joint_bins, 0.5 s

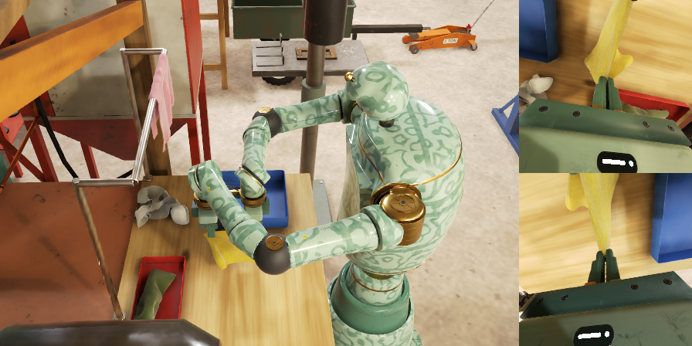R joints 89 -4 -80 85 124 -123 129, 414 92 146, 0 0 -100, 2 -100 0, 5. L joints 93 22 -84 82 125 -116 -80, 532 98 146, -1 -1 -100, -3 100 -1, 2. Torso joints 331. Base. Camera 403 1072 1235, 0 -75 -66, -100 1 0

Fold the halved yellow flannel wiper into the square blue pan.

140 139 133 138 150 114 103 0 144 124 122 126 141 129 165 0 128 128 128 128
